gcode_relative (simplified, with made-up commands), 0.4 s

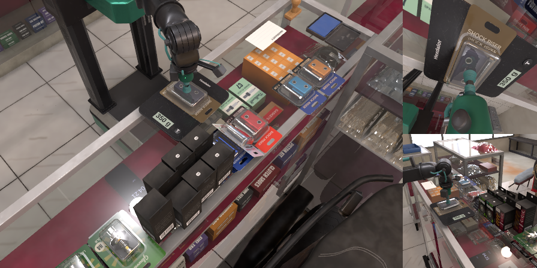R 590 -232 46, 0 0 -100, 67 -74 0, 40. Camera 1061 -657 820, -37 38 -85, 72 69 -1

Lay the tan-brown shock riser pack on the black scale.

G91 G1 X1.2 Y-2.0 Z13.4 A-0.3 B-0.4 C0.0 S40.0
